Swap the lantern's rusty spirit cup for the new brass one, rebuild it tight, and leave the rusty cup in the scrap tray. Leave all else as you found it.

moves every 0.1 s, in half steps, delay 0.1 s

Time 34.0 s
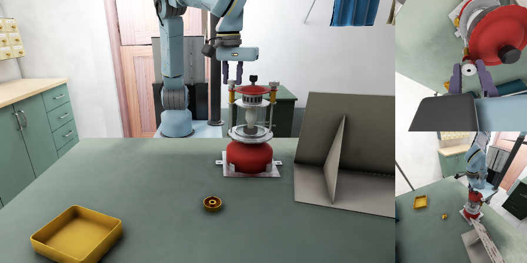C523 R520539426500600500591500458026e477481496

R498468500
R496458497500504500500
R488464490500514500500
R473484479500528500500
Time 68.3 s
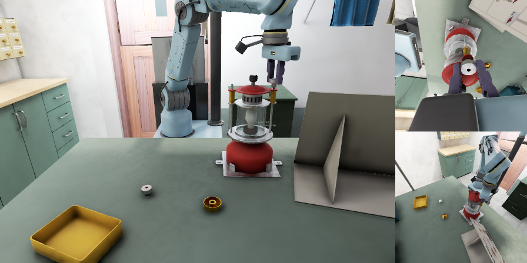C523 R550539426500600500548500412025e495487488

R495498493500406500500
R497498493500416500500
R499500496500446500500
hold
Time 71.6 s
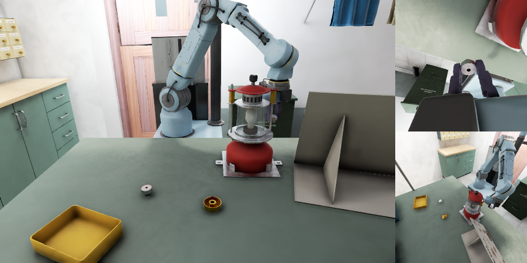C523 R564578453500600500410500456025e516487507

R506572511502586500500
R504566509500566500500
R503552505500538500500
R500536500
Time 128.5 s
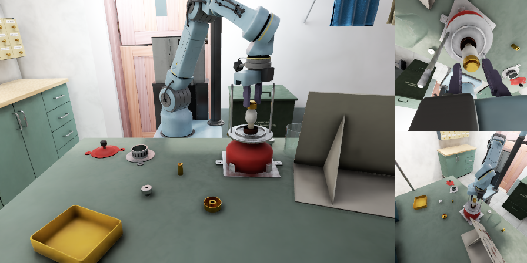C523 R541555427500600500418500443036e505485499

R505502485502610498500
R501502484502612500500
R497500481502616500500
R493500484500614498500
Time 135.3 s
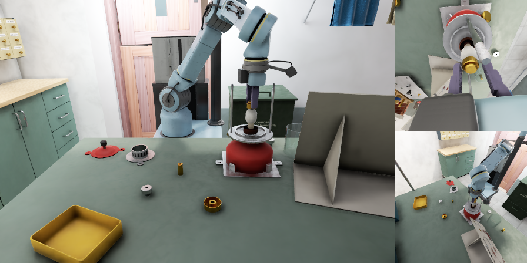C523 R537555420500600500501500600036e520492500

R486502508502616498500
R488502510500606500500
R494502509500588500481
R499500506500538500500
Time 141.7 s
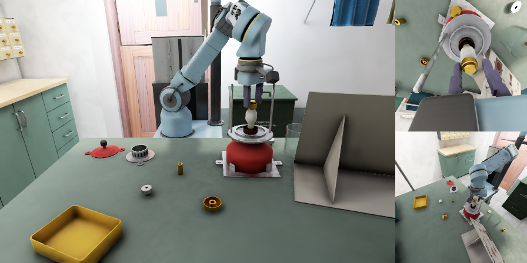C523 R534555422500600500581500559034e530497503

R507500495500424500500
R509500494498396500500
R511498496498384500500
R513498498500382500500e466484488
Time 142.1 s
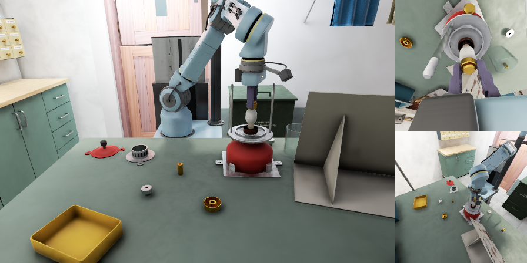C523 R536555421500600500534500594026e525494502

R514498502500382500500
R513498504498384500500
R511498508498382500500
R510498510498386500500
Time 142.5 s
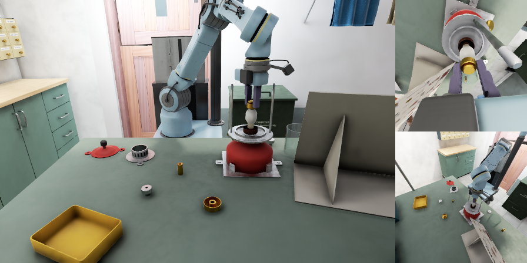C523 R539555421500600500447500585026e517490499

R508498512498388500500
R506498513498388500500
R503496515500386500500
R500496514500388500500e477490502
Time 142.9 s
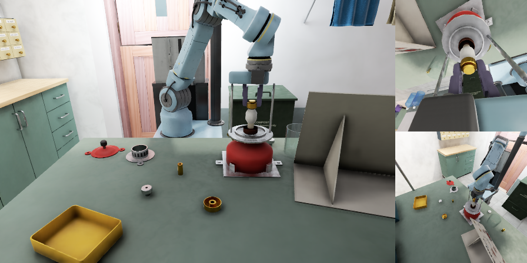C523 R540555423500600500401500515026e510487498

R498496514498390500500
R496496513498392502500
R494494511500394502500
R492494511500396502500
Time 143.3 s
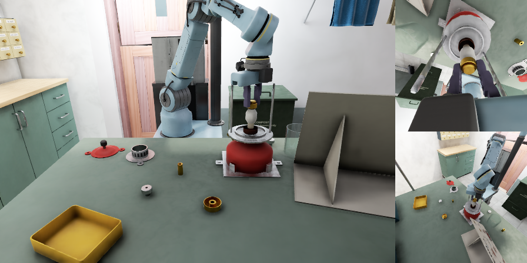C523 R540555426500600500422500437026e505485498

R490494508498396500500
R489494506498396500500
R489492504498396502500
R489492502498400502500
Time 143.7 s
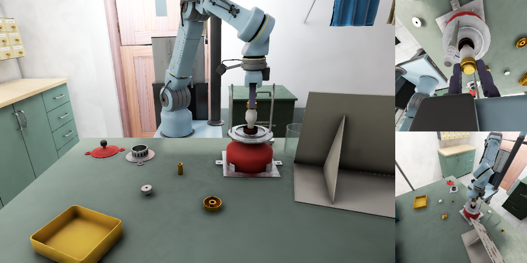C523 R537555427500600501491501400026e499484497

R490492500498398500500
R490492498498398500500
R491492494498400500500e489498496
R493498493500402500500
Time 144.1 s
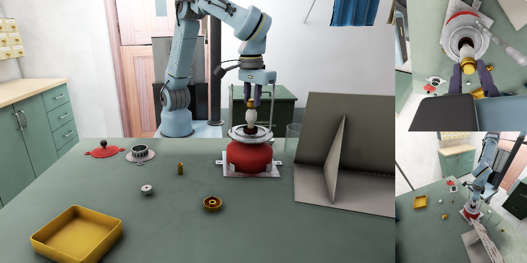C523 R535554427500600499563500422026e495483496

R495500493500410500500
R497500493500428500500
R498500498500460502500
R500500500
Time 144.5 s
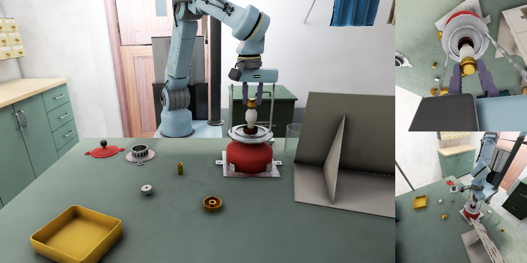C523 R534554425500600500596500472026e493483494

hold
hold
R500488500
R500472502
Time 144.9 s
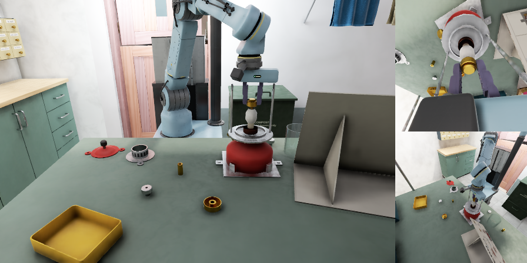C523 R534554425500600500596500473026e493483494

R500454502
R498438500500504500500
R494416501500512500500
R486398501500520500500
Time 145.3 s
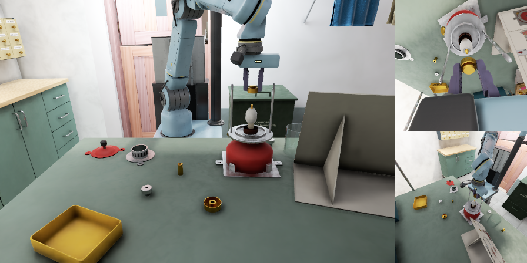C523 R534542425500600500596500471026e492483496

R467394504500524500500
R446404507502526500500
R423422511502526500500
R405442511500526500500
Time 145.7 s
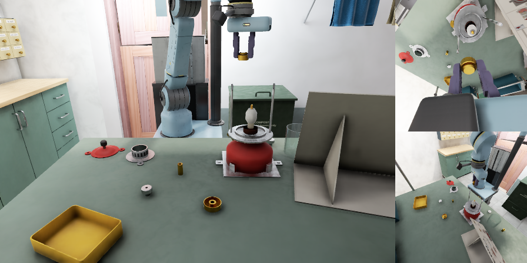C523 R525520426500600500589500454026e489481499

R394466514500524500500
R388486512500524500500
R386504512500524500500
R388518514500522500500
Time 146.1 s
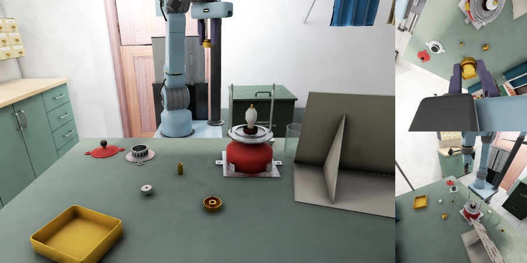C523 R501513429500600500578500438026e481477506

R394538514500524500500
R406560512500528500500
R428584507500528500500
R448600505500526500500
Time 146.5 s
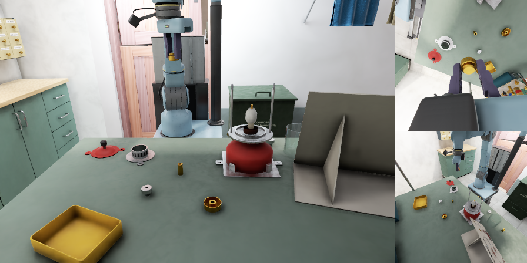C523 R479524432500600500565500424026e475475514

R473608503500524500500
R487614502500522500500
R496616499500520500500
R500614498500520500500
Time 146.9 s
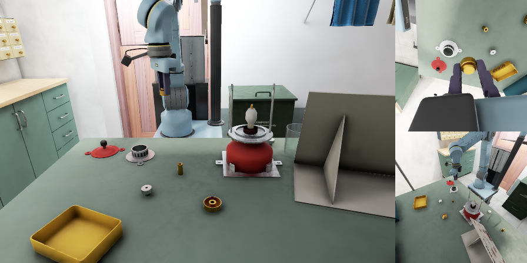C523 R473548432500600500550500414026e474475513

R500616498500520500500e514512458
R500618498498520500500
R502616500498520502500
R500614500500520502500
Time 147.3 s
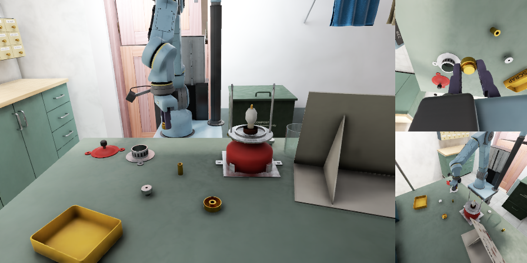C523 R473574432500600500536500407026e476478503

R500604498500516500500
R500586498498512500500
R500562500498506500500
R500538500
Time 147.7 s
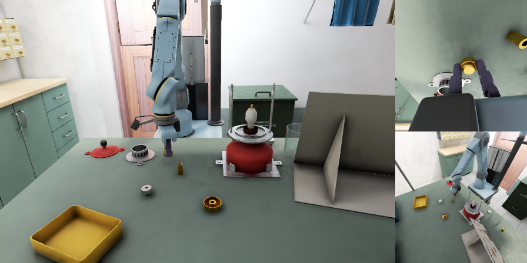C523 R473596432500600500525500403026e478484489

R500524500
R500516500
R500508500
hold
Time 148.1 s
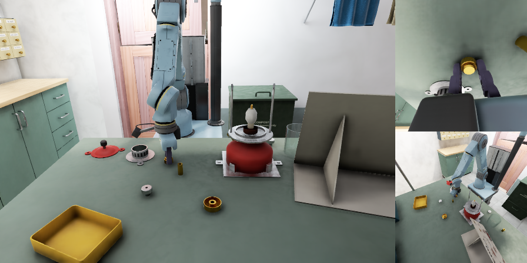C523 R473601432500600500525500403026e478486485

hold
R500504500500500500510
hold
hold
hold
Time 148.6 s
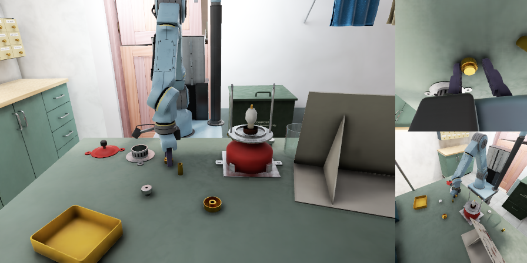C523 R473601432500600500525500403036e478486484

R502492502
R499482506
R501460508
R504436503
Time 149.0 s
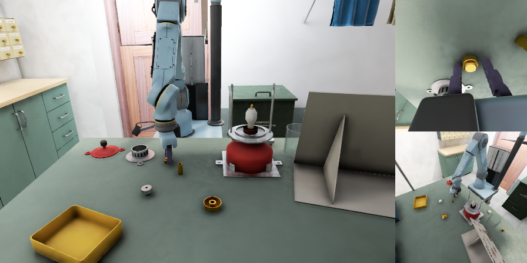C523 R473598433500600500525500403036e478485486

R520422500500504500500
R545414498502506500500
R563412497502508500504
R572408495500510500500
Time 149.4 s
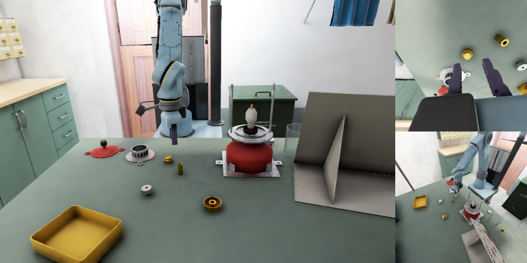C523 R480581433500600500522500403036e479480497

R574406495500510498500
R572408495500508498500
R572408495500508500500
R574406495502510500500
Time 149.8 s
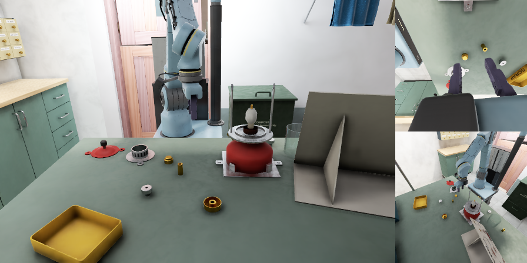C523 R496560432500600499515499401040e480478506

R574410495502510500500
R574410495500508500500e524502500
R576414495500508500500
R578422496500508498500
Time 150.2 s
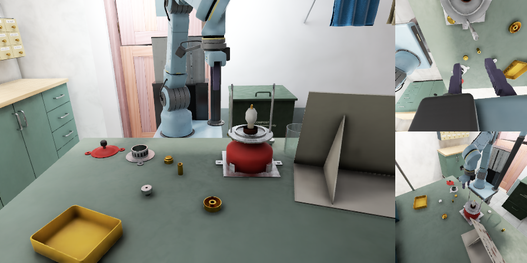C523 R513539431500600500508500400040e484477508

R572440495500508498500
R564468495502506500500
R556508494502506500500
R550552493500508500500
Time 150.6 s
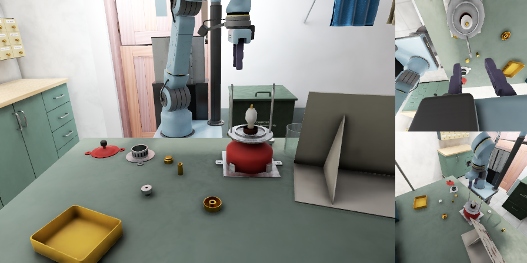C523 R528529430500600500502500400040e490479504

R540576495500508500500
R533586498500508500500
R523574498500506500500
R514550499500504498500
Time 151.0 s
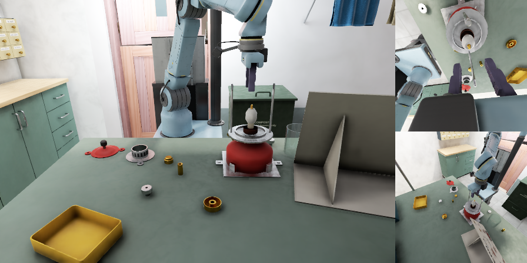C523 R536545429499600500496500400040e495482500

R506526499
R502510500
hold
hold
